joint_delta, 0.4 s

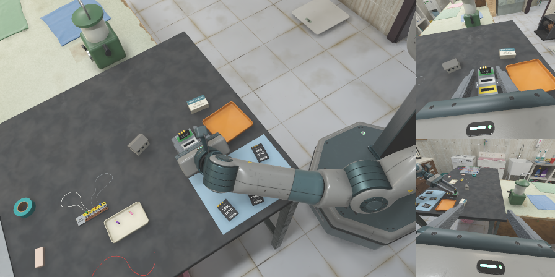R joints 45 128 -76 137 -79 -10 -3, 420 -532 228, 90 16 -41, 14 -99 -8, 128. L joints 53 -8 -26 58 -118 74 -54, 751 -189 50, 11 -82 -56, -99 -13 0, 60. Torso joints 696. Camera 794 302 859, -10 -49 -87, -91 39 -11

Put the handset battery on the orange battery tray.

R500500500500499500500500 L500499497499497498501500
